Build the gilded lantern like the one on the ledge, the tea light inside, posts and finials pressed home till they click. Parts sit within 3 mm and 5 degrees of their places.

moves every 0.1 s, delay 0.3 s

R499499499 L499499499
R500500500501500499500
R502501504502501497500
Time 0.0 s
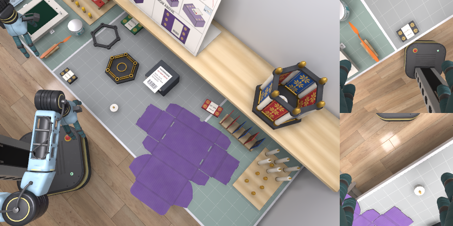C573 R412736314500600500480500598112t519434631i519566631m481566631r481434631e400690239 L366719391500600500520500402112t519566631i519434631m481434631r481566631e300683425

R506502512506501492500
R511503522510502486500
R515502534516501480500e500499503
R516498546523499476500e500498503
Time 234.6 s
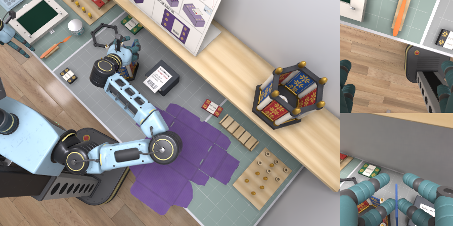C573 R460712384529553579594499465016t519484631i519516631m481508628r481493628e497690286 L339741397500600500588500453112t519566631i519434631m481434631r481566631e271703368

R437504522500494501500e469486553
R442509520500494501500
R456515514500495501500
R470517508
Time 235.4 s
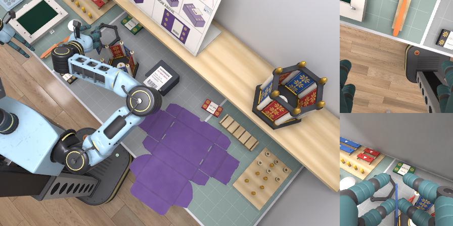C573 R427716396521553582597500475016t519484631i519516631m481508628r481493628e483683314 L339741397500600500588500453112t519566631i519434631m481434631r481566631e271703368

hold
hold
hold
R502500498
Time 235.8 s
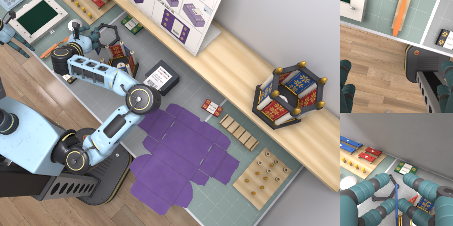C573 R426717396521553582597500476016t519484631i519516631m481508628r481493628e482684315 L339741397500600500588500453112t519566631i519434631m481434631r481566631e271704368

R503500498
hold
hold
hold
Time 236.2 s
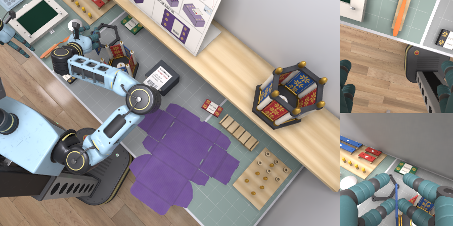C573 R426717396521553582597500476016t519484631i519516631m481508628r481493628e482684315 L339741397500600500588500453112t519566631i519434631m481434631r481566631e271704368

R500511500501501500500
R501524501
R503540500501501500500
R505551499
R507558497
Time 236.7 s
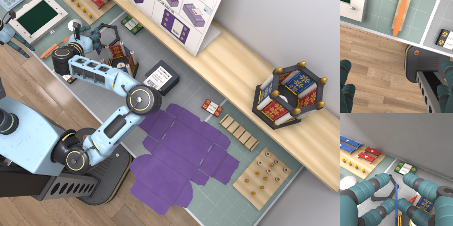C573 R426719396521552583597500475016t519484631i519516631m481508628r481493628e482685316 L339740397500600500588500453112t519566631i519434631m481434631r481566631e271704368

R508559496e504526505
R506551496
R504541497
R501529497
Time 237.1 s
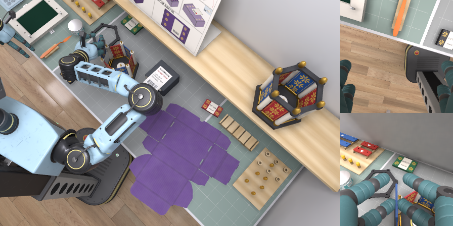C573 R428735397522552583597500475016t519484631i519516631m481508628r481493628e484694318 L339741397500600500588500453112t519566631i519434631m481434631r481566631e271704368

R500519498
R500512498
R501508499
R501507499500497500500
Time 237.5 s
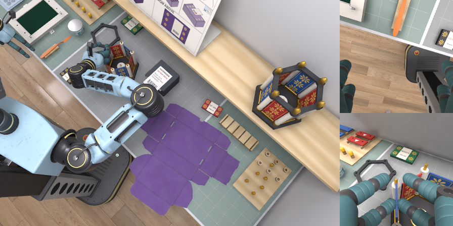C573 R429748396522552583597500475016t519484631i519516631m481508628r481493628e484698319 L339741397500600500588500453112t519566631i519434631m481434631r481566631e271704368

R501506499500494500500
R501504498500494500500
R501503498
hold
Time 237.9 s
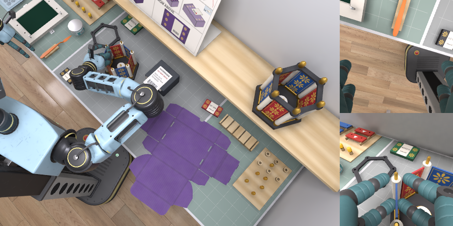C573 R429752396521552583597500475016t519484631i519516631m481508628r481493628e484700320 L339741397500600500588500453112t519566631i519434631m481434631r481566631e271704368

hold
hold
hold
Rm500503499r500496500
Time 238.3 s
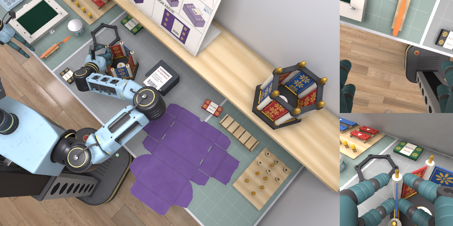C573 R429753396517552584598500480016t519484631i519516631m481508628r481493628e485701318 L339740397500600500588500453112t519566631i519434631m481434631r481566631e271704368

hold
hold
Rm500504500r500495501
Rm500502502r500497502
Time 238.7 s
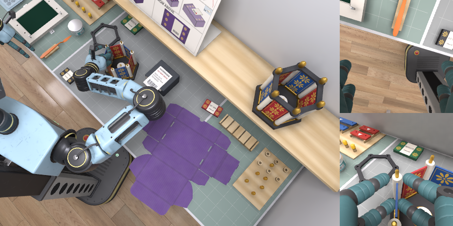C573 R429753396517552584598500481016t519484631i519516631m481508628r481492628e485701318 L339741397500600500588500453112t519566631i519434631m481434631r481566631e271704368

Rm500499501r500500501
Rr500502501
Rm500498501r500502501
hold
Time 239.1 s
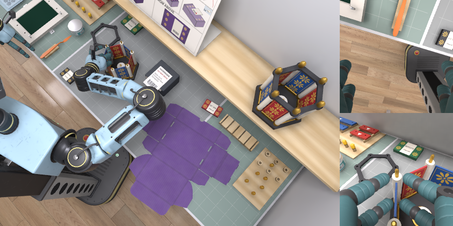C573 R429753396517552584598500480016t519484631i519516631m481512628r481487629e485701318 L339741397500600500588500453112t519566631i519434631m481434631r481566631e271704368

Rm500500501r500499501
Rm500501501r500499501
Rm500502502
hold
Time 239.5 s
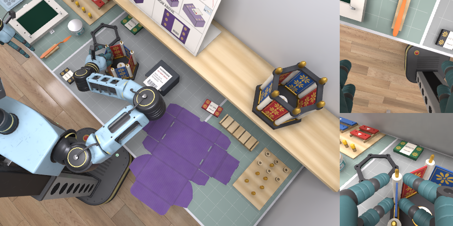C573 R429753396517552584598500480016t519484631i519516631m481510629r481489630e485701318 L339741397500600500588500453112t519566631i519434631m481434631r481566631e271704368

hold
hold
hold
R500497499m500504500r500496500
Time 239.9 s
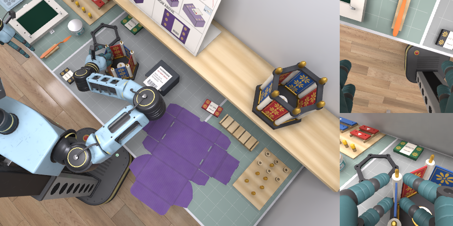C573 R429753396517552584598500480016t519484631i519516631m481512631r481487631e485701318 L339741397500600500588500453112t519566631i519434631m481434631r481566631e271704368

R500493498
R499485496r500497500
R499478494500499500500
R500473494499497500500
R501473495497495501500
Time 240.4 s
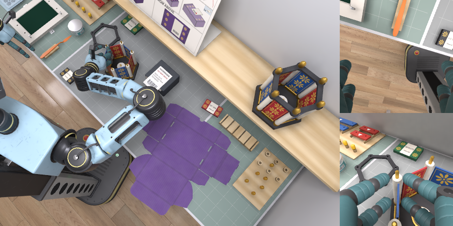C573 R429752396517552584598500481016t519484631i519516631m481515631r481485631e485701318 L339741397500600500588500453112t519566631i519434631m481434631r481566631e271704368

R504478498493490501500
R505483500490486501500e512482476
R507486503488482501500e511482475
R508487504487481501500
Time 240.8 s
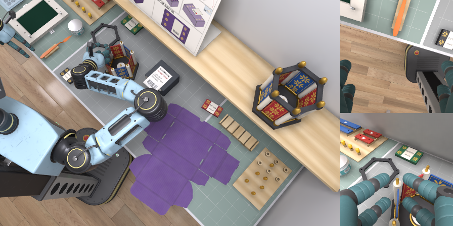C573 R429743395512555583599500486016t519484631i519516631m481516631r481484631e488695313 L339741397500600500588500453112t519566631i519434631m481434631r481566631e271704368

R508488505487480500500
R508488505487480499500
R508489505487480499500
R507490505488482498500
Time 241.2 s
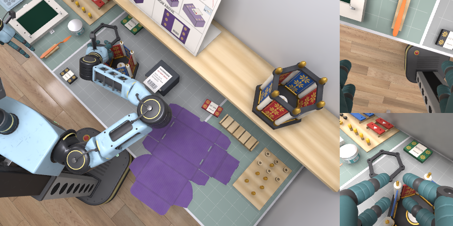C573 R431740396498565576600499503016t519484631i519516631m481516631r481484631e490691307 L339740397500600500588500453112t519566631i519434631m481434631r481566631e271704368

R506492504491485499500
R504494503493488499500
R503496501
hold
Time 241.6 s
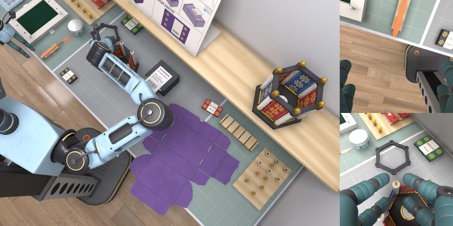C573 R433737398484576564597500525016t519484631i519516631m481516631r481484631e491687304 L339741397500600500588500453112t519566631i519434631m481434631r481566631e271704368

hold
hold
R500500498
hold
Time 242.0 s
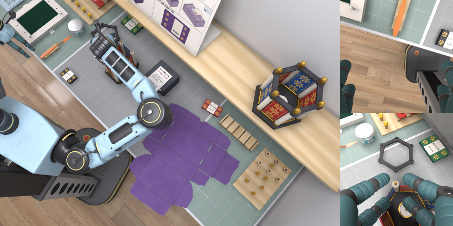C573 R434736398480579558595500532016t519484631i519516631m481516631r481484631e490687305 L339741397500600500588500453112t519566631i519434631m481434631r481566631e271704368

hold
B501501500
B505507501
B512518504
B521531506
B528541508
B531546508
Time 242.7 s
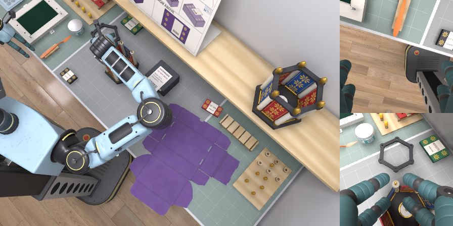C573 R433736399479578559595501533016t519484631i519516631m481516631r481484631e489687309 L338740398500600500588501453112t519566631i519434631m481434631r481566631e268704372

B531546509
B529542508
B523534506
B515522504
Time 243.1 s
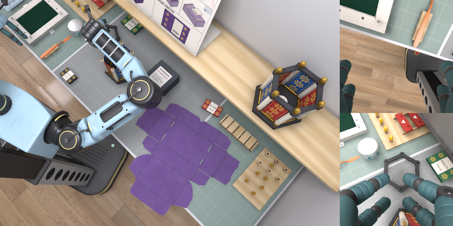C573 R420736421478579558594500535016t519484631i519516631m481516631r481484631e477687331 L325741418500600500589500455112t519566631i519434631m481434631r481566631e256704389

B506509502
hold
hold
hold
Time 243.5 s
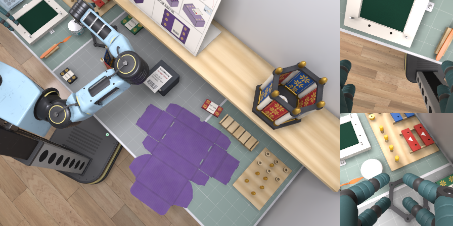C573 R410736435477579557593500536016t519484631i519516631m481516631r481484631e472687343 L316741430500600500590500456112t519566631i519434631m481434631r481566631e249704398

hold
hold
hold
hold
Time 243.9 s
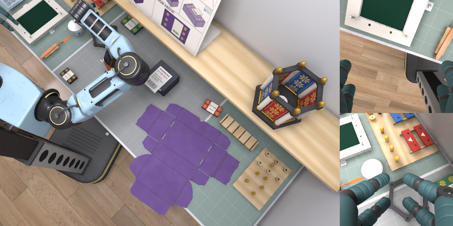C573 R411736434477578558593500536016t519484631i519516631m481516631r481484631e471687344 L316740429500600500590500456112t519566631i519434631m481434631r481566631e249704398

hold
hold
hold
R500507497498497499500
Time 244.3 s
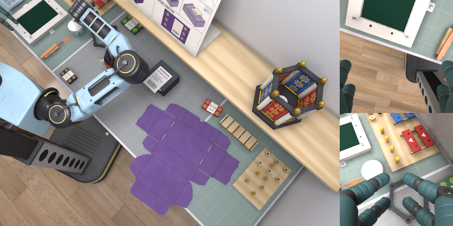C573 R411736435477579557593500536016t519484631i519516631m481516631r481484631e471687344 L316740430500600500590500456112t519566631i519434631m481434631r481566631e249704398

R500516494496494498500
R499526492494489497500
R499532491491485496500
R499536491490482494500
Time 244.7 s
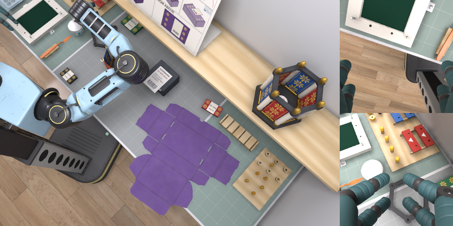C573 R411737435477579556593500538016t519484631i519516631m481516631r481484631e471688344 L316741430500600500590500456112t519566631i519434631m481434631r481566631e249704398

R500537491489481493500
R500537491489480492500
R500536493489480492500
R501534495490480491500
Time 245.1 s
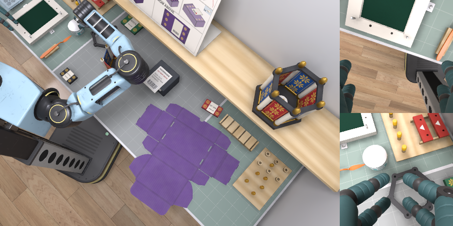C573 R410746432473585546586500550016t519484631i519516631m481516631r481484631e471692346 L316740430500600500590500456112t519566631i519434631m481434631r481566631e249704398

R503532497490480491500
R504529500491480490500
R505527502492480490500
R507523506493480489500
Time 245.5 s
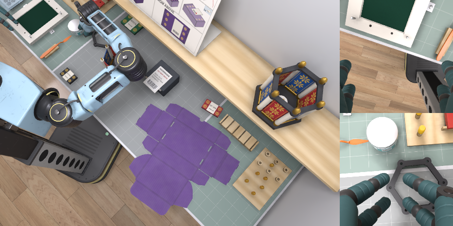C573 R410760430473593527571500570016t519484631i519516631m481516631r481484631e467697353 L316740430500600500590500456112t519566631i519434631m481434631r481566631e249704398

R508521509493480488500
R509517512494480487500
R510515514495481487500
R510513515496481488500
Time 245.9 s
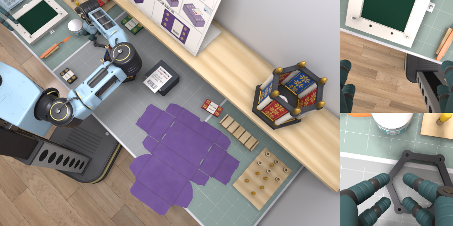C573 R412769431480597512553500585016t519484631i519516631m481516631r481484631e461701361 L316740430500600500590500456112t519566631i519434631m481434631r481566631e249704398

R510510516496482488500
R509508514497486490500
R507506511498490493500
R505504506500494496500
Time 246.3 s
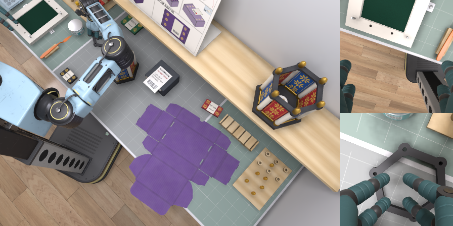C573 R415774435491599503535500594016t519484631i519516631m481516631r481484631e455702366 L316741430500600500590500456112t519566631i519434631m481434631r481566631e249704398

R503501503
hold
hold
hold
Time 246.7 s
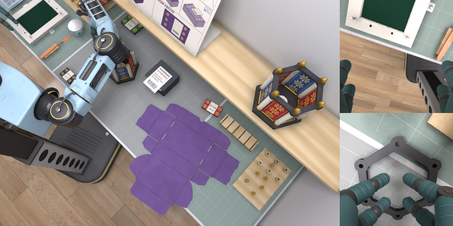C573 R418776439500600499522501598016t519484631i519516631m481516631r481484631e448704371 L316741430500600500590500456112t519566631i519434631m481434631r481566631e249704398

Rt500499500i500501500r500499500
Rt500488503i500512503m500512503r500488503
Rt500461502i500539502m500539502r500461502
Rt500437491i500564491m500564491r500436491
Rt500438482i500567480m500567480r500433480
Rt500456478i500548478m500548478r500452478
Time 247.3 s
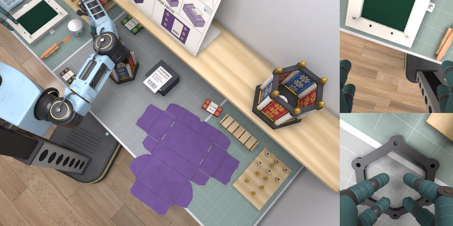C573 R418776440500600500521500598027t519478633i519521632m481521633r481479633e448704371 L316741430500600500590500456112t519566631i519434631m481434631r481566631e249704398

hold
hold
hold
R502505498t500506504i500494504m500495503r500506504
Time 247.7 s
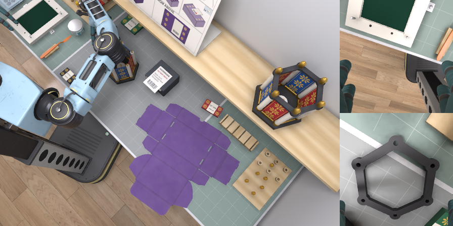C573 R418776440500600500521500598112t519413620i519585621m481585621r481415621e448704371 L316741430500600500590500456112t519566631i519434631m481434631r481566631e249704398

R503510497500501500500t500513509i500487509m500487508r500513509
R504515497500502500500t500513508i500487508r500513508
R504518497t500506503i500495503m500490506r500505503e498505501
R503519497t500504503i500496502m500496502r500504502e498508502
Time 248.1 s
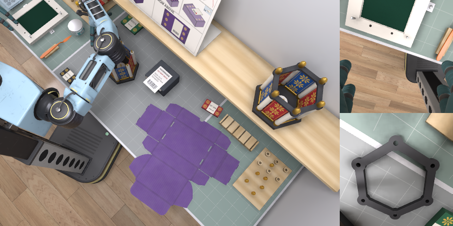C573 R418777440500600500521500598112t519409616i519590616m481592615r481410616e448705371 L316741430500600500590500456112t519566631i519434631m481434631r481566631e249704398

R502519498t500501501i500499500m500499500r500501500e497508502
R501516498t500505503i500494503m500495503r500506503
R501511499t500502501i500497502m500496502r500503502
Ri500499501m500499501r500501501
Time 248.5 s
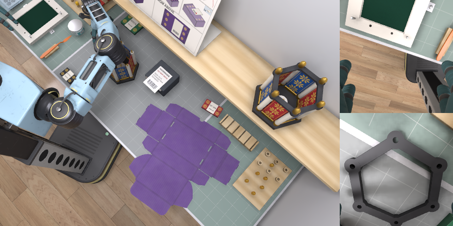C573 R419782439500600500523500597112t519418621i519582621m481581622r481418621e448706371 L316740430500600500590500456112t519566631i519434631m481434631r481566631e249704398

hold
R500501498
hold
hold
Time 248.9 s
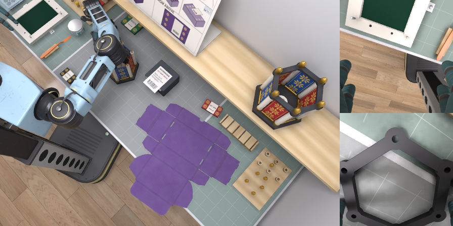C573 R420786439500600500523500597112t519421623i519578623m481578624r481422623e448708371 L316741430500600500590500456112t519566631i519434631m481434631r481566631e249704398

Rt500504503i500495503m500495503r500505503
hold
Rt500505503r500505503
Rt500506504i500495503m500495503r500505503
Rt500507504i500495503m500495503r500505503
Ri500495503m500495503r500505503
Rt500508504i500501500m500499500r500499500
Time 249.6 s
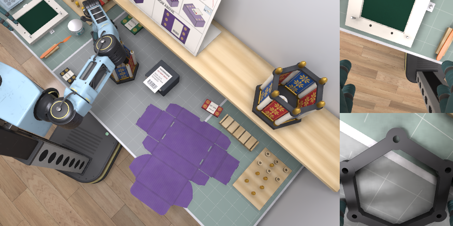C573 R419786439500600500523500597112t519424625i519577625m481577625r481424625e448708371 L316740430500600500590500456112t519566631i519434631m481434631r481566631e249704398

Rt500508504i500501499m500500499r500499499
hold
Rm500501500
Rm500502499
Rt500508504
Rt500505502i500497501m500497501r500502501
Rt500510504i500490505m500490505r500510505
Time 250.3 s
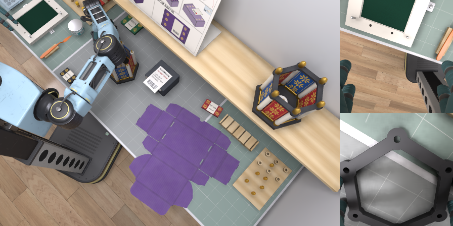C573 R419786439499600499523501597112t519426627i519577624m481578624r481424625e448708371 L316740429500600500590500456112t519566631i519434631m481434631r481566631e249704398

Rt500515505i500483507m500483507r500517507
Rt500516506i500481508m500481508r500518507
hold
Ri500484506
hold
Rt500514505m500486505
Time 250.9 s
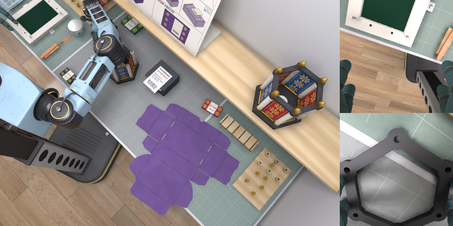C573 R419786439500600500523500597112t519429628i519573626m481573626r481428627e448708371 L316740429500600500590500456112t519566631i519434631m481434631r481566631e249704398

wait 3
R501502500
R501500500
R501497500
R501493499
R500487499
R500482498
R500485498
hold
